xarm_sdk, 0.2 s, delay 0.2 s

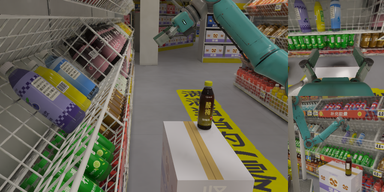R 873 90 910, 55 56 -62, 71 -70 0, 96. Camera 326 723 987, 65 -69 -31, -72 -69 1
arm.set_servo_cartesian([873.4, 89.6, 910.0, -179.7, -51.8, 45.1])
arm.set_gripper_position(850)

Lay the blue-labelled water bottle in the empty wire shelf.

finish()
